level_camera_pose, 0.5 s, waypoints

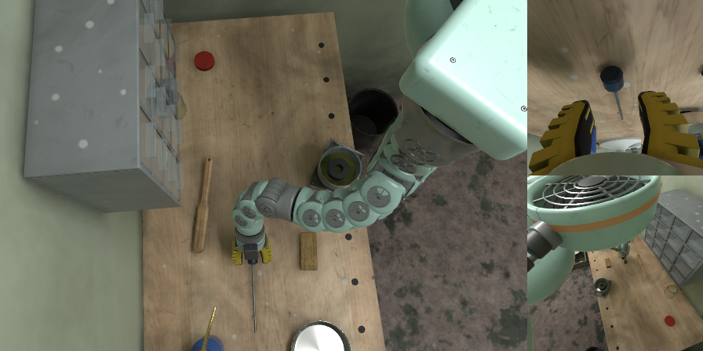R -21 1039 59, 3 86 -51, 100 0 6, 47. Camera 1980, 1 97 26, 100 -1 0
R495760265503586449600500506047

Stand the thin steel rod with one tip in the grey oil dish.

R495772261502586449600499503046
